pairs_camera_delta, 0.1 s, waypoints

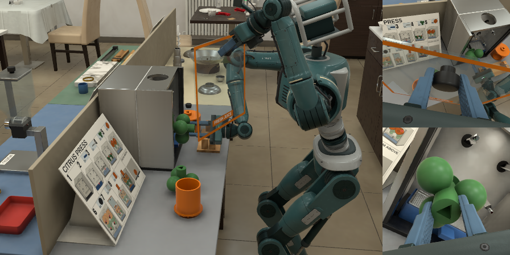R 5 6 1855, -99 -4 12, 8 -94 34, 36. L 105 -230 1372, -60 43 68, 60 -33 73, 35. Base. Camera 1685, -1 -91 -41

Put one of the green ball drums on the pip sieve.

R: position x=-8 y=-2 z=+0 rotation rx=-0.6 ry=+0.1 rz=-0.1 grip=-36 | L: position x=+1 y=-2 z=+0 rotation rx=+0.1 ry=-0.3 rz=+0.4 grip=-35 | base forward=+0 left=+0 turn_left=+0.0
